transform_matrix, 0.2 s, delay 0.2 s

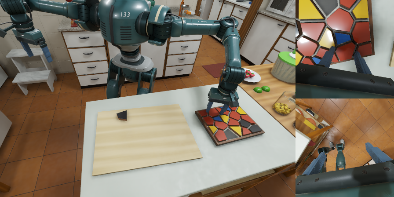R 385 -263 1082, 0 0 -100, 0 -100 0, 110. L 224 583 918, 1 1 -100, 14 -99 0, 54. Base. Camera 792 432 1441, -68 -24 -69, -37 93 5
right matrix: 1.000 0.000 0.000 0.385 0.000 -1.000 0.000 -0.263 0.000 0.000 -1.000 1.082; gripper: 0.110
left matrix: 0.990 0.144 0.012 0.224 0.144 -0.990 0.007 0.583 0.013 -0.005 -1.000 0.918; gripper: 0.054
base: 0.000 0.000 0.000

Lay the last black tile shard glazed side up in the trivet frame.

left matrix: 0.989 0.149 0.012 0.228 0.149 -0.989 0.007 0.574 0.013 -0.005 -1.000 0.937
